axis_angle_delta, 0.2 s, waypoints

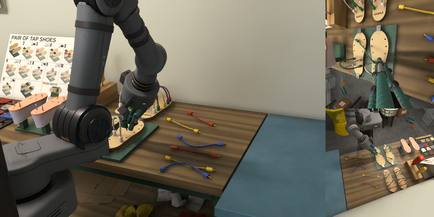R 504 -13 77, 28 48 -83, 70 -70 -17, 13. Base. Camera -460 -629 598, 82 42 -39, 43 -90 -6

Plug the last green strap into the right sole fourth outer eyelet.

position: -0.9 -0.3 -1.1; rotation: 0.86 -0.50 0.14 3.1; gripper: 0.0
base: 0.0 0.0 0.0
